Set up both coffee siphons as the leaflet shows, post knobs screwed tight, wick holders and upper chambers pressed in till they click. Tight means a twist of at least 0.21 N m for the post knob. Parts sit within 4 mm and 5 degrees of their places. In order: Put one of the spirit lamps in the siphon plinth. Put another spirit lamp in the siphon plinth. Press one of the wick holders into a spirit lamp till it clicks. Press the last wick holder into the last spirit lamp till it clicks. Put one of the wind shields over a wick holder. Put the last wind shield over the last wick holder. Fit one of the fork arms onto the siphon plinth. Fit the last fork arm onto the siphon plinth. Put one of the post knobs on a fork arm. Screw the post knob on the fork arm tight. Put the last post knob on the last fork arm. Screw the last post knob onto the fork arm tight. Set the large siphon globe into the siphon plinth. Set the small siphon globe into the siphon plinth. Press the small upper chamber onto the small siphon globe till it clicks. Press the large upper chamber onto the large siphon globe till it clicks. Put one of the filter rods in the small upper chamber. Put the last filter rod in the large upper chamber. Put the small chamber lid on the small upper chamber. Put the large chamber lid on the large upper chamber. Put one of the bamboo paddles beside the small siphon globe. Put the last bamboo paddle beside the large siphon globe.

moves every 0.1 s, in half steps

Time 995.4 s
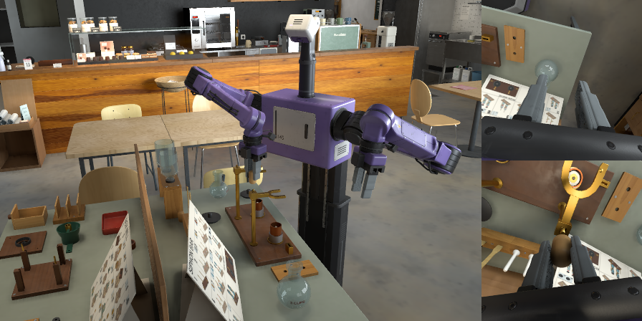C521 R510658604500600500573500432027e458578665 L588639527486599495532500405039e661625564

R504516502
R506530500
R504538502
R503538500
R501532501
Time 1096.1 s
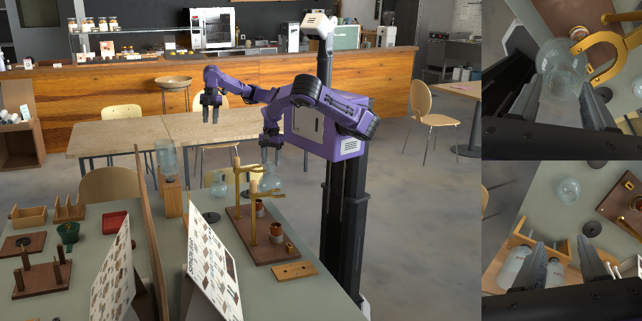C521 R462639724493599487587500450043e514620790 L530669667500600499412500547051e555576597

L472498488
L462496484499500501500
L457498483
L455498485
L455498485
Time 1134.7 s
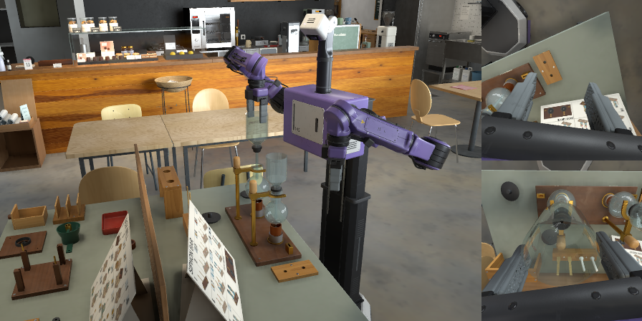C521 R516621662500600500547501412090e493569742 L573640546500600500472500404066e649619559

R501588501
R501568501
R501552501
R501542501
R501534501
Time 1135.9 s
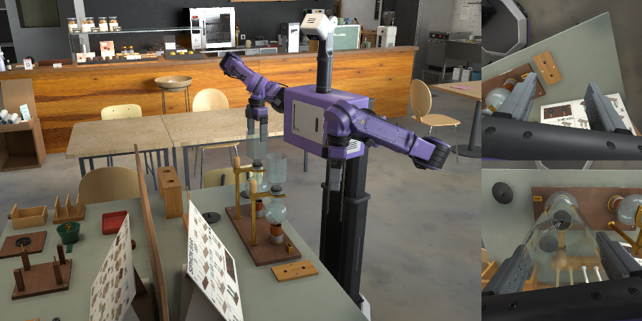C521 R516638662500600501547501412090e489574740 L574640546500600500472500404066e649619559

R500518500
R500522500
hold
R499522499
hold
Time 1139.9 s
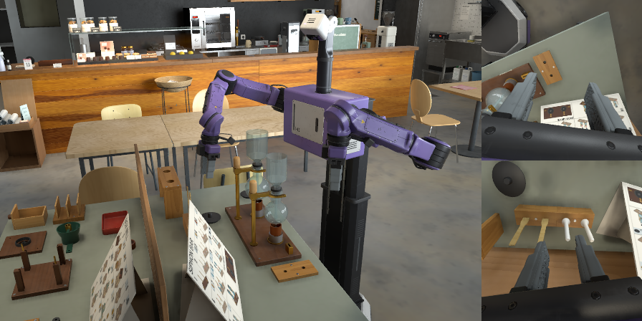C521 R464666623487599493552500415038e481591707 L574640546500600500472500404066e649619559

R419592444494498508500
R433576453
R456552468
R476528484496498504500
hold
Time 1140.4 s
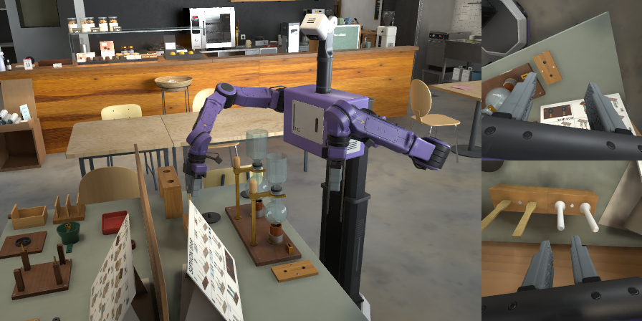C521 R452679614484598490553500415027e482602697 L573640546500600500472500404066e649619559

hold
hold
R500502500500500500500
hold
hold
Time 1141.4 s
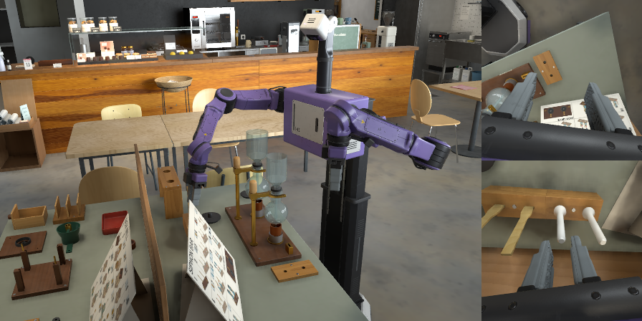C521 R452690614483598490553500415027e482607696 L574640546500600500472500404066e649619559

R501558499
R500536500
hold
hold
hold
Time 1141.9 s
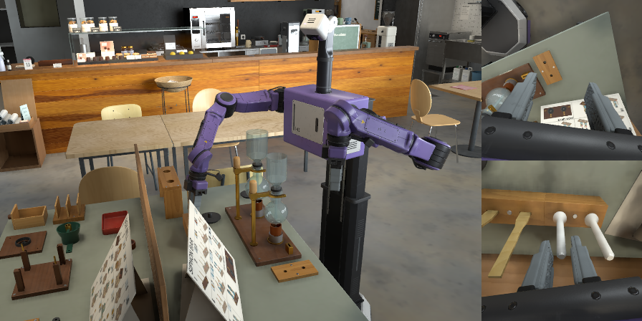C521 R452696614483598489553500415027e482611695 L574640546500600500472500404066e649619559

hold
R500500500500500500473
hold
hold
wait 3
R501484501
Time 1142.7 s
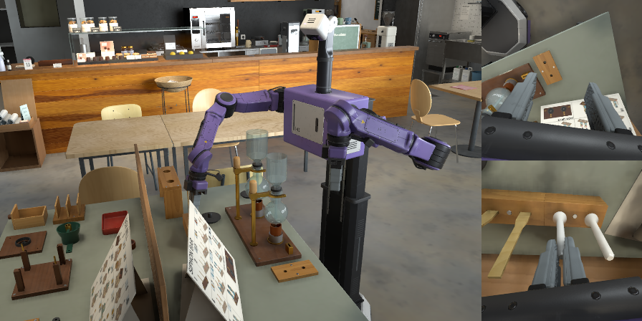C521 R452696614483598489553500415011e482611695 L574640546500600500472500404066e649619559

R501466501
R500446500
R500430500
R500408500
R503386500
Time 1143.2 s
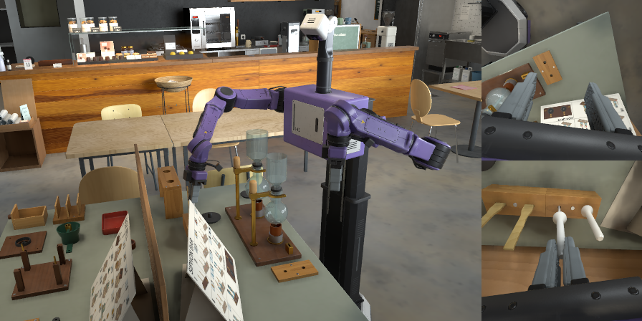C521 R452684614483598489553500415011e481605697 L574640546500600500472500404066e649619559

R517372498501498499500
R537368495501496499500
R558372492501492499500
R575376489500492500500
R584382489500490500500
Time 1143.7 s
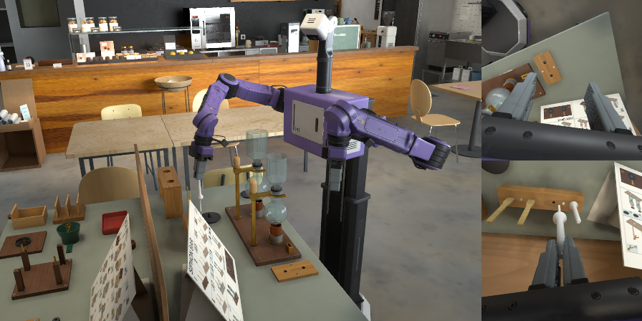C521 R461659612483598489556500417011e484591700 L574640546500600500472500404066e649619559

R588382488500490500500
R588384488501490499500
R588384488501490499500
R588384488501490499500
R589384487500490500500
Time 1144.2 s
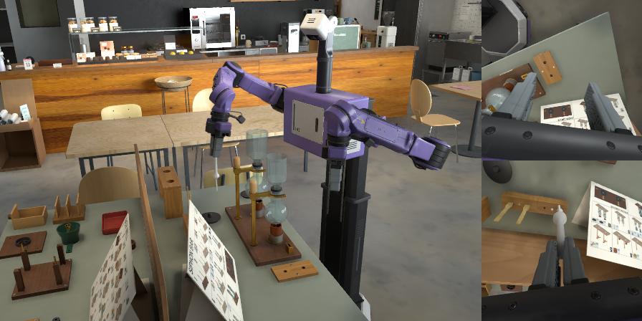C521 R477636610484598488561500421011e489579701 L574640546500600500472500404066e649619559

R591384488500492500500
R589384489500492500500
R589384489500490500500
R592388490501490499500
R598394492500490500500
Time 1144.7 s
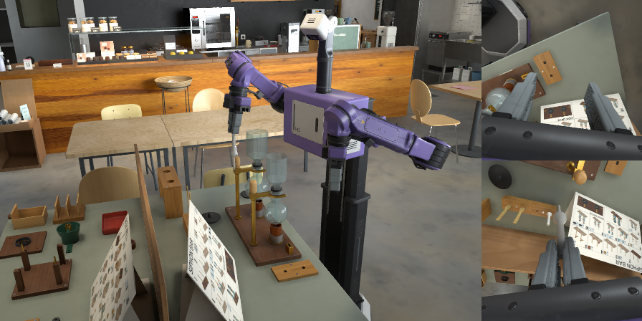C521 R495614608485598487566500425011e498568699 L574640546500600500472500404066e649619559

R606404498500490500500
R617418504500490500500
R627432512500490500500
R632452520501492499500e547462503
R634466524501492499500
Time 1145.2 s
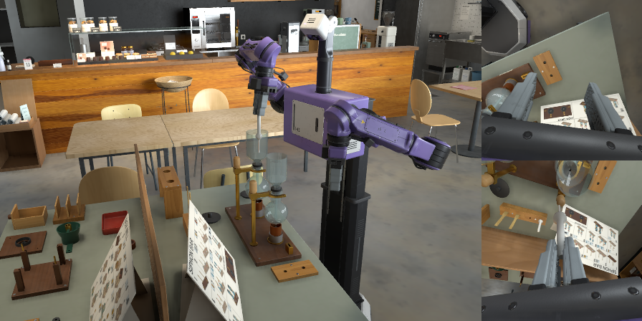C521 R519599609486598486571500429011e508560698 L574640546500600500472500404066e649619559

R622482527501492499500
R603492524500492500500
R569498517
hold
hold
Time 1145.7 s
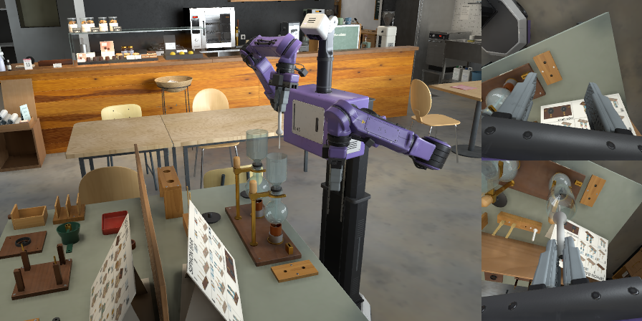C521 R535598613486598486573500432011e513556699 L574640546500600500472500404066e649619559

hold
hold
hold
R489524486
R478550474
R477582473
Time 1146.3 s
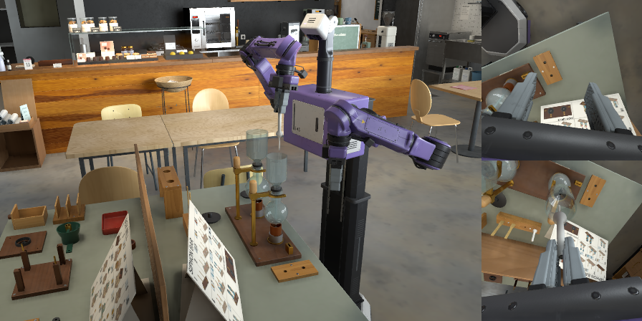C521 R534600612486598486573500432011e512557697 L574640546500600500472500404066e649619559

R482602481499500499500
R492614491
R499620499
R503622503
R503622503e472536482
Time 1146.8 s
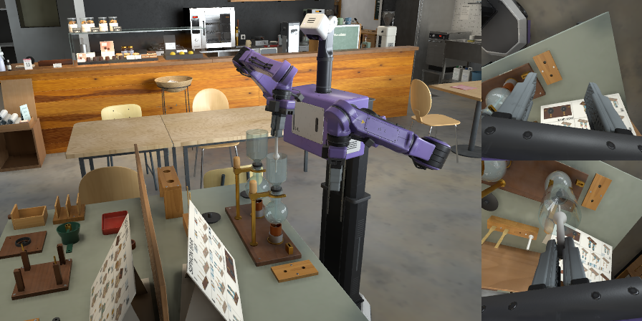C521 R532622609487598485573500432011e505565694 L574640546500600500472500404066e649619559

R503616503
R501608501
R501588501
R501570501
R500552503
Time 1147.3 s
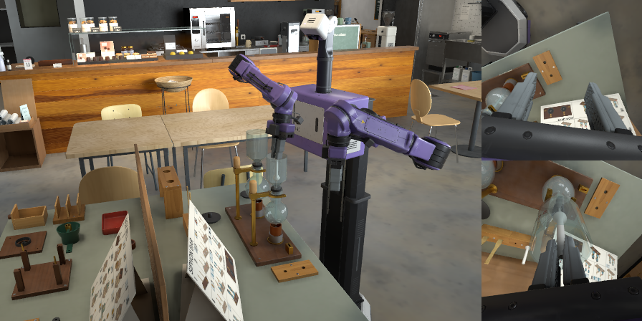C521 R532642609487598485573500432011e501571690 L574640546500600500472500404066e649619559

R500542503
R500528500
hold
hold
hold
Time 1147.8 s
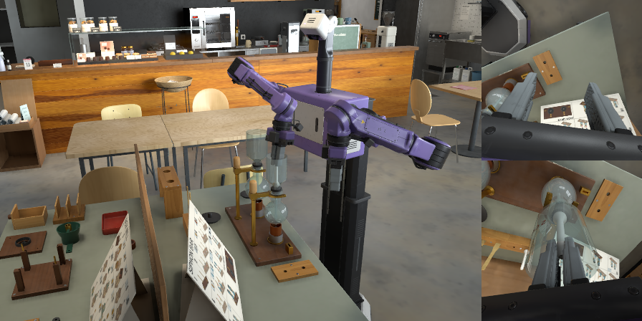C521 R532648609487598485573500432011e500573689 L574640546500600500472500404066e649619559

R501500501
hold
R501500501500500500516
hold
hold
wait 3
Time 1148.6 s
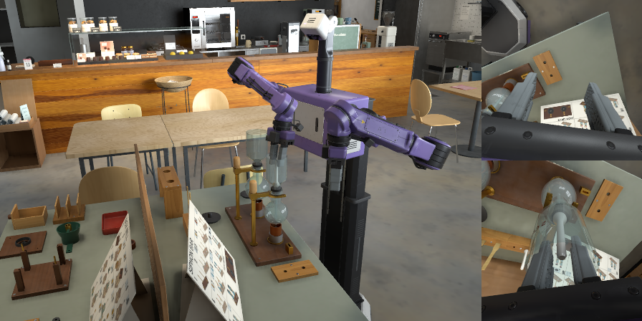C521 R532648609487598485573500432027e500573689 L574640546500600500472500404066e649619559

R499464499
R496428498
R479398498
R456398495
R418428492
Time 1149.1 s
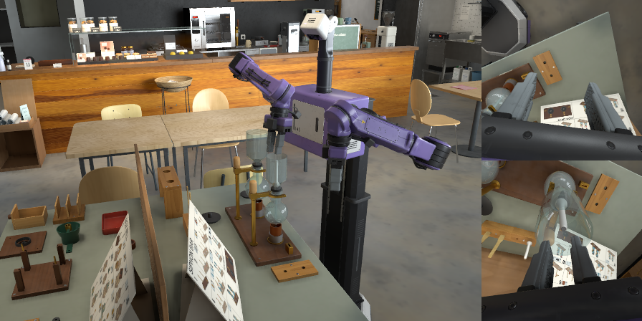C521 R529634609486598485573500432027e501569692 L574640546500600500472500404066e649619559

R384466486
R362502482
R353524482
R353540482
R360554484
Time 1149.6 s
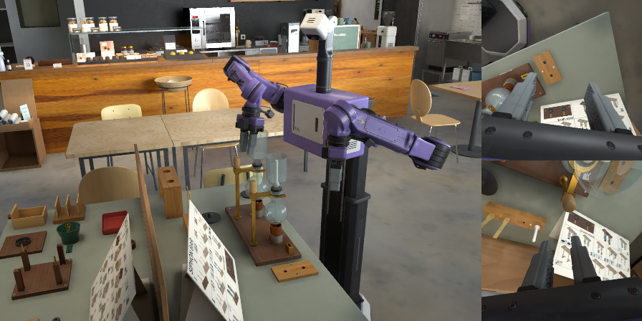C521 R502635605487598485573499432027e496573696 L574640546500600500472500404066e649619559

R369570484
R376586486
R384600486
R391608487
R400614488500500500500
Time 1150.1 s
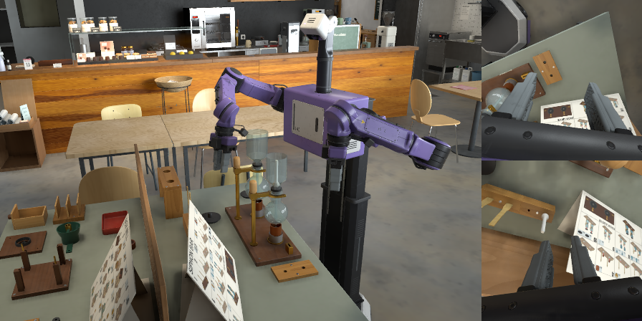C521 R479652602487598486573500432027e489584694 L574640546500600500472500404066e649619559

R404618489
R407620489
R408618488
R415606489
R431590491
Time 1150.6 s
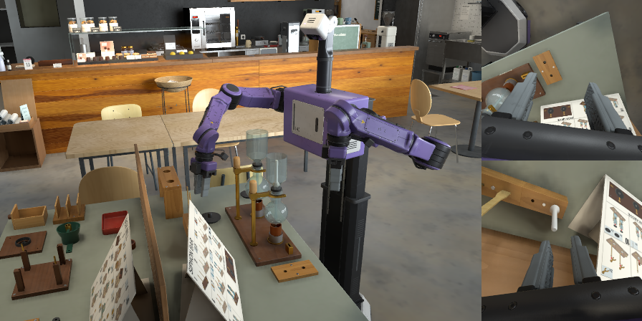C521 R461674600488598486573500432027e487600688 L574640546500600500472500404066e649619559

R455560493
R477532497
hold
hold
hold
hold
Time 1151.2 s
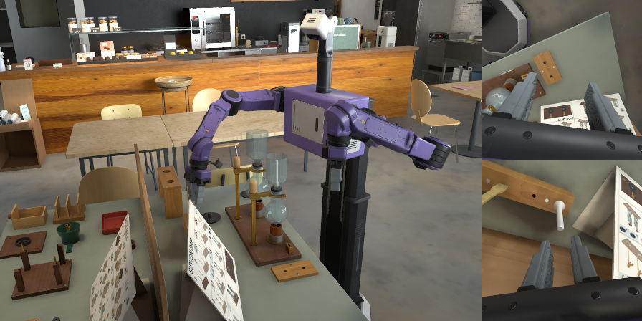C521 R457680600487598486573500432027e488606685 L574640546500600500472500404066e649619559

R499524499
R499548499500500503500
R500570500
R500574500
R500566500
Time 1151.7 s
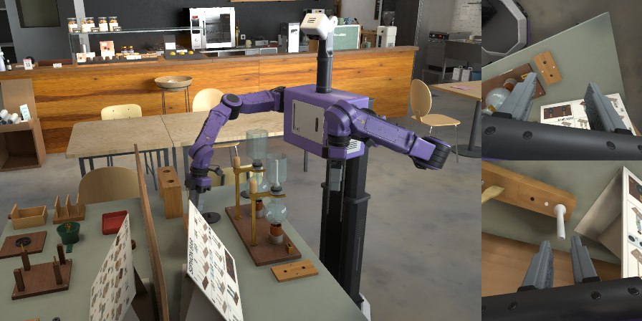C521 R456689599486598486573501432027e488611684 L574640546500600500472500404066e649619559

R500556500
R500536500
hold
hold
hold
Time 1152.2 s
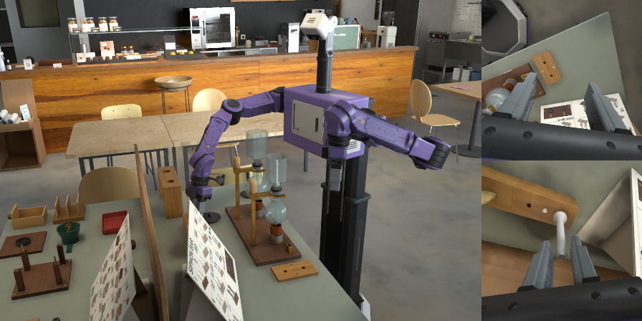C521 R456696599486598486573501432027e489616683 L574640546500600500472500404066e649619559

hold
R500500500500500500473
hold
hold
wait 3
R499482501
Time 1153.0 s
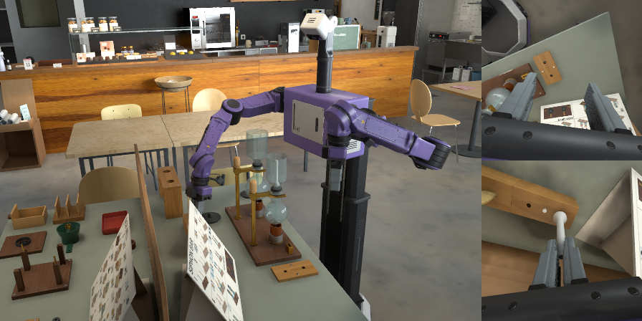C521 R456696599486598486573501432011e489616683 L574640546500600500472500404066e649619559

R499466501
R499444501
R501430501
R503406503
R507386504500504500500
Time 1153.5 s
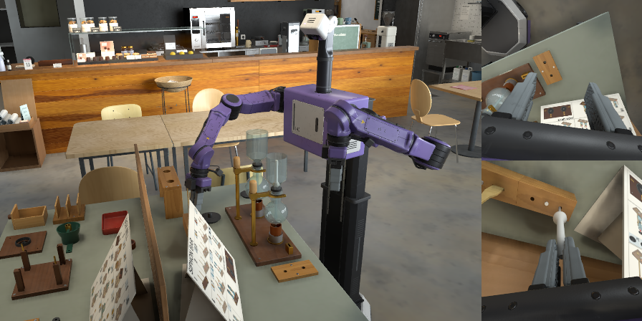C521 R456686599486598485573501432011e488609685 L574640546500600500472500404066e649619559

R519376517500516500500
R532374530501532499500
R546378542501542499500e500402547
R555382549501548499500e506404547
R560384554501550499500e512406550
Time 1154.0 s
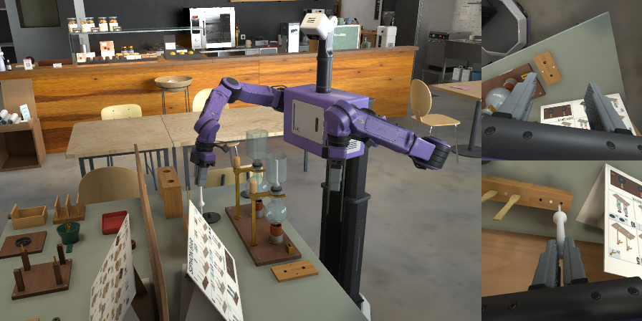C521 R462662605483598488559500419011e487592692 L574640546500600500472500404066e649619559

R561386555501550499500
R561386555501550499500
R561386555501550499500
R561386555500550500500
R561386555500550500500
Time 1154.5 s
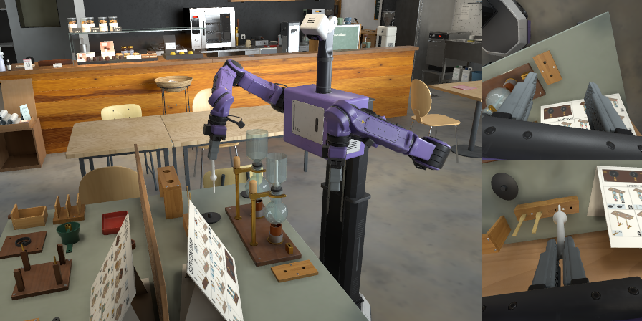C521 R474640615481598494530500404011e490576702 L574640546500600500472500404066e649619559

R562386554500550500500
R561386552501552499500
R562386554501552499500
R562386554501552499500
R564388555501550499500
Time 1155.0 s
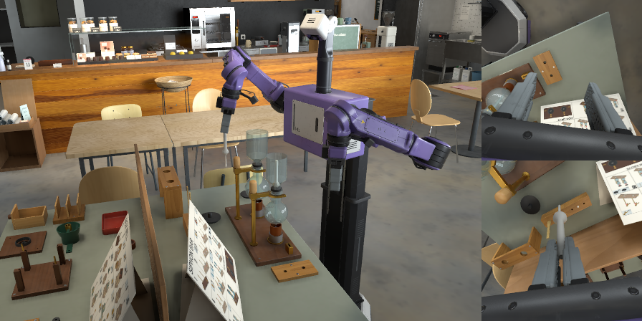C521 R486617626480598500496500400011e498564709 L574640546500600500472500404066e649619559

R565390557501550499500
R569396564500550500500
R573404571500550500500
R580418581500550500500
R586432587501550499500
